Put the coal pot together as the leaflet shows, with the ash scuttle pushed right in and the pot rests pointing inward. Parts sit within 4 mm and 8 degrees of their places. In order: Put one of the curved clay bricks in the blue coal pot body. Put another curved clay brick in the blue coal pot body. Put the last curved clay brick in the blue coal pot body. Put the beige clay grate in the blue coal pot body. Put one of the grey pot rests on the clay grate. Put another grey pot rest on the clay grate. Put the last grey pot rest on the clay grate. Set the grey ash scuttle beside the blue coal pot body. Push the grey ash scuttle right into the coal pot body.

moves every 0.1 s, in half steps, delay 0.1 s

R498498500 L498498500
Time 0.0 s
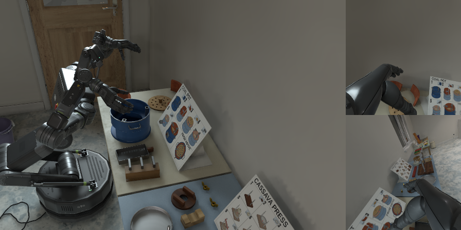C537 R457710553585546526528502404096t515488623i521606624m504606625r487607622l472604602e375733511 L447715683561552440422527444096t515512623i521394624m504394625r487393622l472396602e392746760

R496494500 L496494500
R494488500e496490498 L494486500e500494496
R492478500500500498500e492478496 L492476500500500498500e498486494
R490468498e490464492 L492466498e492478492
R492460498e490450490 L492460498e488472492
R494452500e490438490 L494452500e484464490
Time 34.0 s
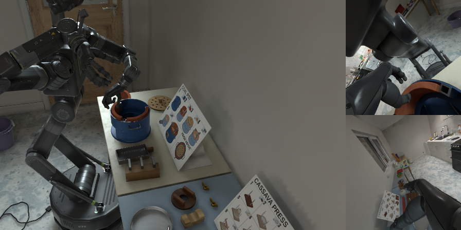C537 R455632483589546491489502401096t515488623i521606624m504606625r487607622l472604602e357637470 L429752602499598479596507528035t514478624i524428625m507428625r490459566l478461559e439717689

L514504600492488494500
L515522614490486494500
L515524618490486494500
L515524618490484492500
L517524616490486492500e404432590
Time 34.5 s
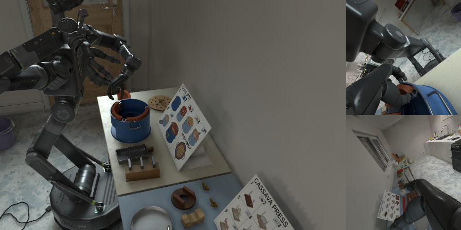C537 R454632484589546491490502401096t515488623i521606624m504606625r487607622l472604602e357638470 L432755628507596472592504539035t514478624i524428625m507428625r490460566l479461559e419708715

L517526616490486494500
L517526616490486494500
L517526616488486494500
L517524618488486494500
L517524616488486494500
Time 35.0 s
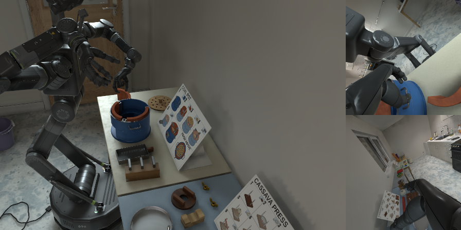C537 R454632484589546491490502401096t515488623i521606624m504606625r487607622l472604602e357638469 L436761656516592464587504549035t514478624i524428625m507428625r490460566l479461559e398691729

L518526610490486494500
L516534594490488494500
L512540570492492496500
L507542540496496498500
L504538518
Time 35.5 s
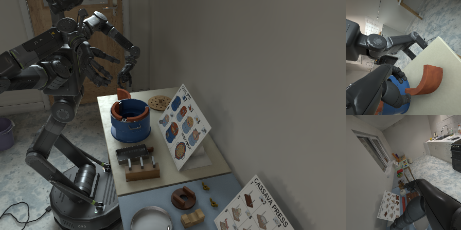C537 R454632484589546491489502401096t515488623i521606624m504606625r487607622l472604602e357637469 L439769676523588459583504556035t514478624i524428625m507428625r490460566l479461559e391685731

L502524504
L502510500
hold
hold
hold
hold
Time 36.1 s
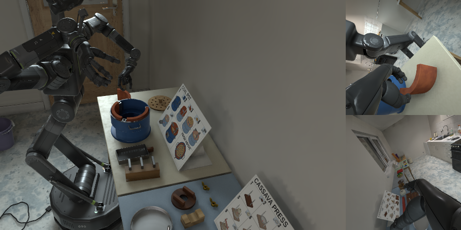C537 R454632484589546491489502401096t515488623i521606624m504606625r487607622l472604602e357637470 L439772677524588459583504556035t514478624i524428625m507428625r490460566l479461559e392687731

hold
L504500498
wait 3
L504516496
L506534492
L506546490
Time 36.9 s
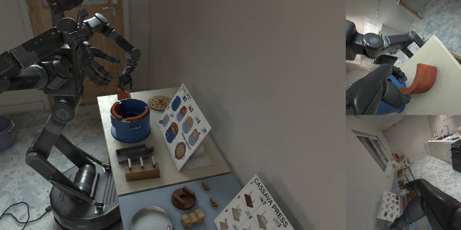C537 R454632484589546491489502401096t515488623i521606624m504606625r487607622l472604602e357637470 L439774676524588459583504556035t514478624i524428625m507428625r490460566l479461559e393690730

L506540494
L504526496
hold
hold
hold
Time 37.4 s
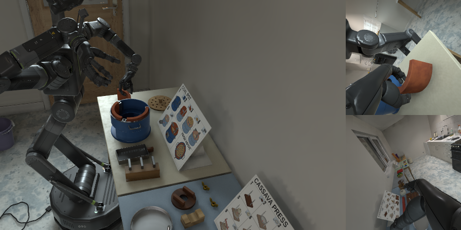C537 R454632484589546491489502401096t515488623i521606624m504606625r487607622l472604602e357638470 L440781675524588459583504556035t514478624i524428625m507428625r490460566l479461559e395694729

hold
Lt501494500i500504500m500505500
L502500500
Li500504500m500505500
Lt500495500i500505500m500505500
Lt500496500m500505500
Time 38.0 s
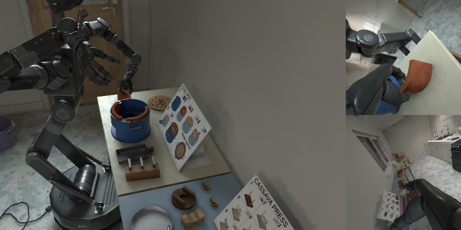C537 R454632484589546491489502401096t515488623i521606624m504606625r487607622l472604602e357637470 L440781675524588459583504556025t515472624i524432625m507434625r490460566l479461559e395694729

Lt500496500i500505500m500505500
Lt500496500i500505500m500505500
Lt499500500i500505500m499500500
Li500505500
Lt500493498i499502499m500504498
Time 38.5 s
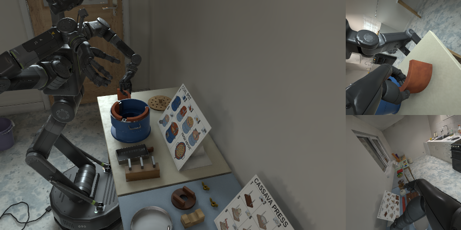C537 R454632484589546491489502401096t515488623i521606624m504606625r487607622l472604602e357637470 L440781675524588459583504556017t515470625i525439626m506437625r490460566l479461559e394694729

Lt502483495i498506498m500508497r500500497l500500498
Lt503475491i498510496m500512495
L504488500t503475491i498511496m499512495r500500497l501500497
L504466500500498500500r500500497
L516444494500494500500i498512496l501499498
L534430487498488502500r500500497l500500498
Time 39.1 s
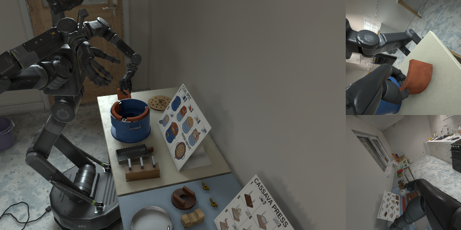C537 R455632484589546491489502401096t515488623i521606624m504606625r487607622l472604602e357638470 L441778675524588460582504557013t515467624i524439625m506439625r490460562l479460556e394691730

L559424475496482504500m499513494r500500497l500500498
L579426462496474504500e526502495
L583426448494470504500t502477491r500499497l500499498e530506493
L575422438494470504500e528506493
L566414431494472504500e526506493
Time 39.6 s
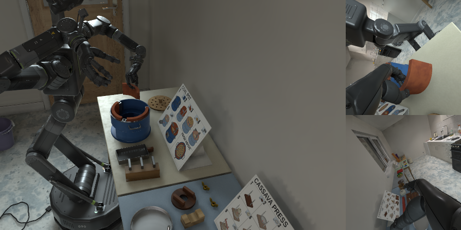C537 R455632484589546491489502401096t515488623i521606624m504606625r487607622l472604602e357637470 L456761667529588462570507571013t515467624i524439626m506439625r490460558l478460553e398691729

L562414429494472504500r500499499l500499498e532506491
L562412431494472504500e536506489
L562412431494472504500e540506487
L548416429492470504500i498512495r500499499e532502489
L524424427492468504500e520494494
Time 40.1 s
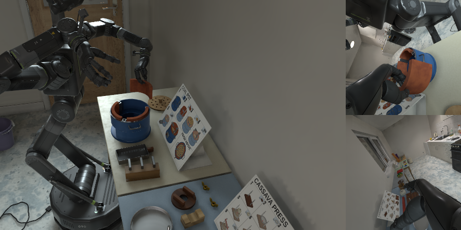C537 R454632484589546491489502401096t515488623i521606624m504606625r487607622l472604602e357638470 L471741651534588466552513585013t515467624i524439626m505439625r490459557l478458551e407692726

L484440426492464504500
L439462433492464502500
L417490446490468502500
L421516460490476502500
L448536479490486504500
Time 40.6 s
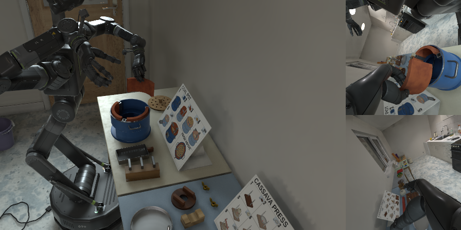C537 R455632484589546491489502401096t515488623i521606624m504606625r487607622l472604602e357638470 L463731635541586471526519595013t515467624i524439625m505439625r490458556l478458551e401688729

L476544493492494502500
L494536500494498502500
hold
hold
hold
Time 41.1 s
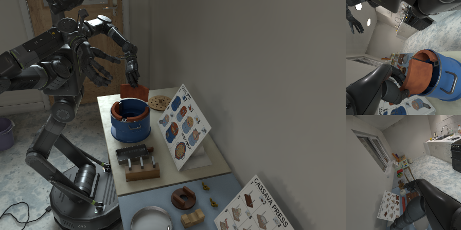C537 R455632484588546491489502401096t515488623i521606624m504606625r487607622l472604602e357638470 L458739633541586469522524595013t515467624i524439625m505439625r490458556l478458551e399689729

hold
hold
L502498502
L502504504496504500500
L502516506492508498500
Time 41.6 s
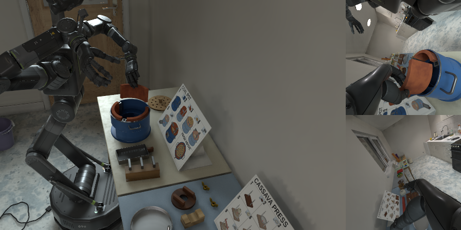C537 R454632484589546491489502401096t515488623i521606624m504606625r487607622l472604602e357638470 L458739633541586469522524595013t515467624i524439625m505439625r490458556l478458551e398689729

L502522506490510498500
L500520504
L502514504496504498500
L502512502
L500514498504500500500
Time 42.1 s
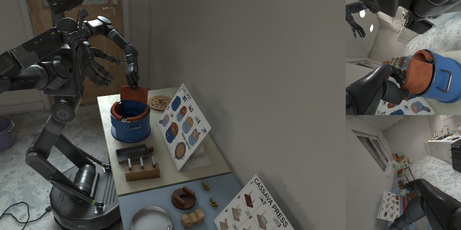C537 R454632484589546491489502401096t515488623i521606624m504606625r487607622l472604602e357638470 L458744634541583462527528592013t515467624i524439625m505439625r490458556l478458551e398691729

L498516494508500498500
L498518490512500498500
L498520488514500496500
L498524486516500496500e524508491
L498530488516500496500
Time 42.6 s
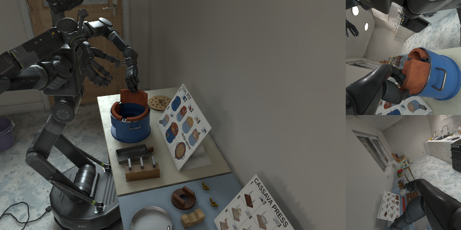C537 R454632484589546491489502401096t515488623i521606624m504606625r487607622l472604602e357638470 L457749632543585470528520594013t515466624i524439625m505439625r490458556l478458551e401694728

L498534490514500496500
L498536494
L500534498
L502532500500500500500
L502524500
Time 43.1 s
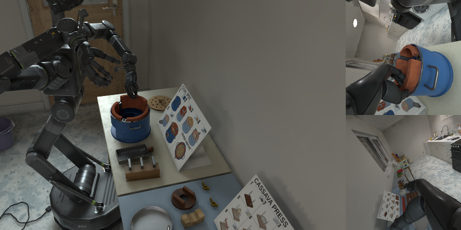C537 R454632484589546491489502401096t515488623i521606624m504606625r487607622l472604602e357638470 L457758631544586476528512595013t515466624i524439625m505439625r490458556l478458551e404698726

Lt502478492r499499499
hold
hold
L502500500t502483495i498509497m500510496
Lt500494498i499503499m500504498
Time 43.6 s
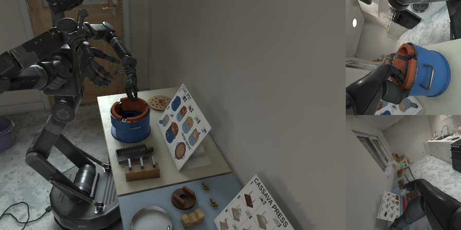C537 R454632484589546491489502401096t515488623i521606624m504606625r487607622l472604602e357638470 L457761631544587476528511595013t515467624i524439625m505439625r490457556l478458550e404699725

Lt500501500i500499500m500499500
L500498502t500501500i500499500m500499500
Lt500502500i500498500m500498500
Lt500502500i500498500m500498500
Lt500503500i500497500m499497500
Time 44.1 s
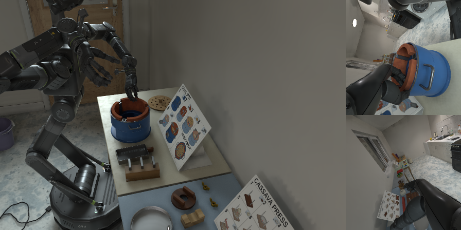C537 R454632484589546491489502401096t515488623i521606624m504606625r487607622l472604602e357638470 L457761631544586476528512595020t515470624i524436625m506435626r489457556l478458550e404699725

Li500498500m500498500r500501502l500501501
Li500499500l501503503
Lm501500499r500500505l500501504
Lr500501503l501501503
Lr500501507l501500506
hold
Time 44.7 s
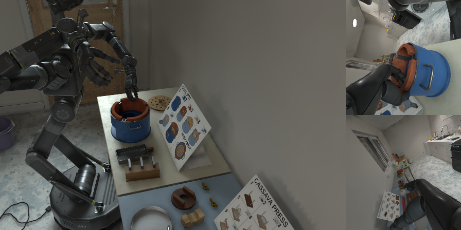C537 R454632484589546491489502401096t515488623i521606624m504606625r487607622l472604602e357638470 L457761631544586476528512595023t515472624i524434625m506434625r490459561l479461555e404699726

Lr500501505
Lr500500502l500500502
hold
L500486500t500506500i500495500m500495500
L498466500t500511500i500490500m500490500
L504450508500496502500
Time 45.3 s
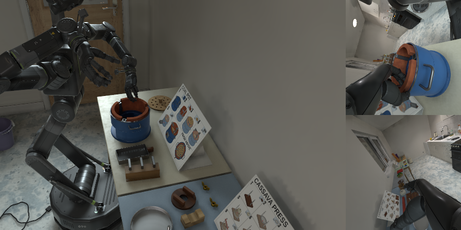C537 R454632484589546491489502401096t515488623i521606624m504606625r487607622l472604602e357638470 L457759631544586476528512595028t515474625i524432626m506432625r490460566l479461560e403697726

L514450522498488504500m500494500
L531466539494478506500
L547492555490468508500
L559514561488462510500
L563526557488460510500
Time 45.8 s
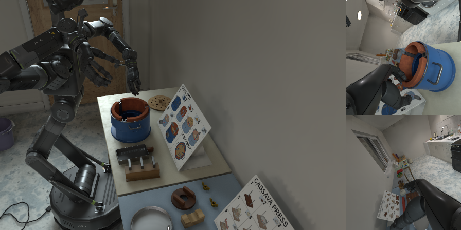C537 R454632484589546491489502401096t515488623i521606624m504606625r487607622l472604602e357638470 L463752639544587480512517598044t515482624i524424626m506424625r490459566l479461560e399691729

L563528549488460508500
L563530543488460508500
L563530541488460508500
L561530541488460508500
L561532547488460506500
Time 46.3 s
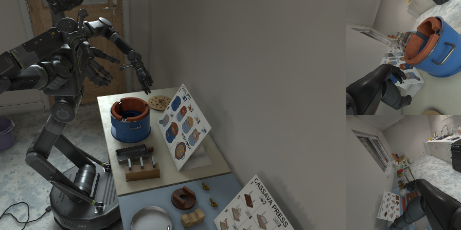C537 R454632484589546491489502401096t515488623i521606624m504606625r487607622l472604602e357638470 L477759651544589485478527594044t515483624i524424626m506424625r490459566l479461560e399694728

L559538555488458506500
L554544569488460506500
L548550585490462506500
L538556589492468504500
L528560579494474502500
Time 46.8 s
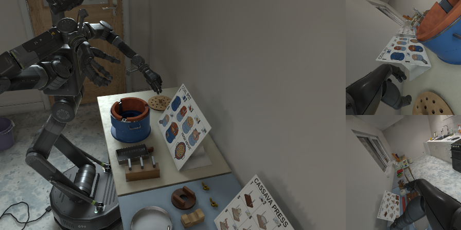C537 R454632484589546491489502401096t515488623i521606624m504606625r487607622l472604602e357638469 L490769667543590490448533578044t515483624i524424626m506424625r490459566l479461560e398701726

L517562558494482502500
L509554532
L504538512500496500500
L502518502
hold
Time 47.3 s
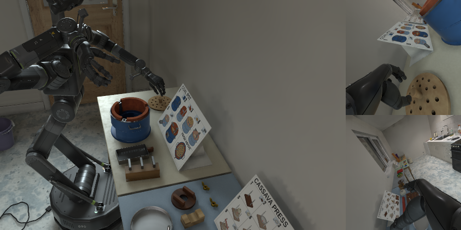C537 R454632484589546491489502401096t515488623i521606624m504606625r487607622l472604602e357638470 L493781677543590492439536571044t515483624i524424626m506424625r490459566l479461560e394712722

hold
hold
L504514500
L504528500e502524486
L504540498e500534480
L504538500e500532478
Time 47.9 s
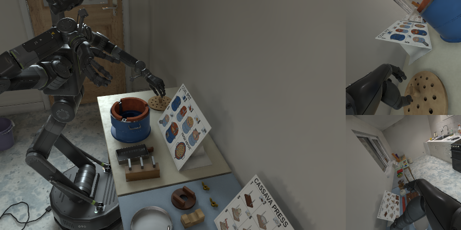C537 R454632484589546491489502401096t515488623i521606624m504606625r487607622l472604602e357638470 L493785677543590492439535571044t515483624i524424626m506424625r490459566l479461560e394716719

L504538500e498532478
L504532502
L502522502
hold
hold
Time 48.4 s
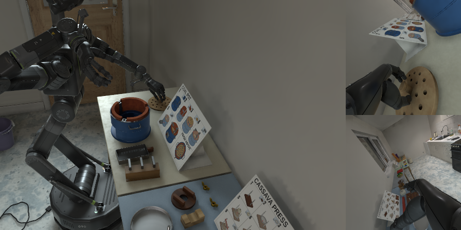C537 R454632484589546491489502401096t515488623i521606624m504606625r487607622l472604602e357638470 L493792677543590492439536571043t514481624i524424626m506424625r490459566l479461560e393721716

Lt501502500
hold
Lt501496500i500505500m500505500
hold
L502502500498500500500i500505500
Lt500497500i500506500m500505500
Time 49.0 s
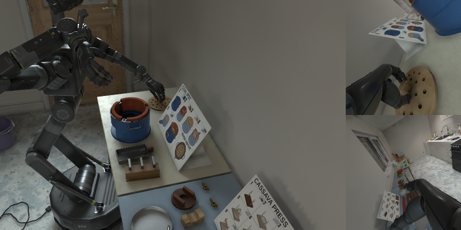C537 R454632484589546491489502401096t515488623i521606624m504606625r487607622l472604602e357638470 L493792677543590492439535571034t515478624i524429626m506428625r490459566l479461560e393721716

Lt500497500i500506500
Lt500497500i500506500m500505500
Lt500497500i500506500m500500501
Lt500496500i500506500m500499500
Li500501500
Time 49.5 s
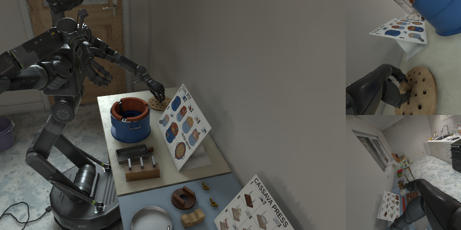C537 R454632484589546491489502401096t515488623i521606624m504606625r487607622l472604602e357638470 L493792677543590492439536571025t515473624i524436626m506431626r490459566l479461560e393722715

Lt500496500
Lt500496500
Lt500496500
Lt500497499i499505498m500502499
Lt501491497i499509497m500505498r500500497l500500497
Lt501487496i498510497m500508498l501500497
Lt501485495i498510497m500508498r500500497
L502486500t501484495r500500497l501499497
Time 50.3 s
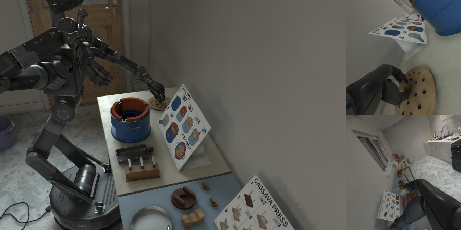C537 R454632484589546491489502401096t515488623i521606624m504606625r487607622l472604602e357638470 L493793677543590492439536571019t515469624i524438625m506433625r490460563l479461557e393722715

L500468500
L492446500t502483494i499510497r500500497
L472434499t502480493m500507497r500499497l500500498
L444434497t502478492i498510497m499508497l500500498
L414444496t502477492r500499497l500500498
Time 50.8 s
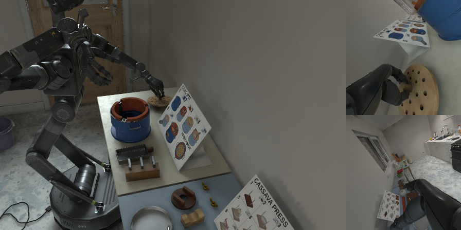C537 R455632484588546491489502401096t515488623i521606624m504606625r487607622l472604602e357638470 L490783677543590492439536571017t515468624i524440625m506434625r490459559l479460554e390711723

L402454494t503476491i498511496m499510496l500499498
L408462496i498512496r500499498
L418464496
L438458503
L456446507502502502500t502476491r500499499l500499499
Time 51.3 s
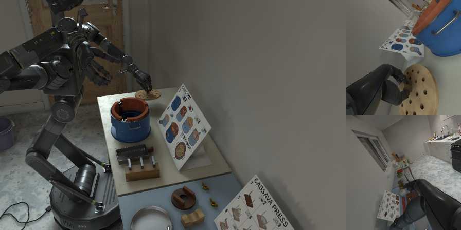C537 R454632484589546491489502401096t515488623i521606624m504606625r487607622l472604602e357638470 L468773676543590492439536571016t515468624i524440625m505434624r490458557l478459552e373698728

L482434512504504502500
L510430514504504504500
L530428517
L538426511502504502500e528442511
L532426503502504502500e508468504
